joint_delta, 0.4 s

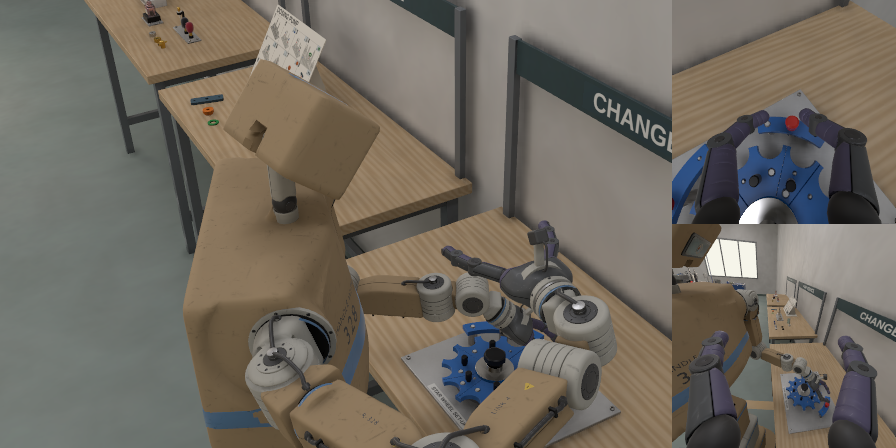R joints 106 56 -95 108 4 55 -167, 321 -87 638, -29 95 -7, 96 29 2, 126, tips 0 -74 146, 0 74 147. L joints 2 2 -9 95 3 -47 92, 508 232 130, 76 -6 -64, -8 -100 0, 35, tips 0 26 146, 0 -25 146. Torso joints 734. Base. Camera 144 -1128 1365, -4 84 -55, 100 0 -7

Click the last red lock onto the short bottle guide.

R500500500499500500500500 L469508625645321391573525t500513500i500487500 B500500500
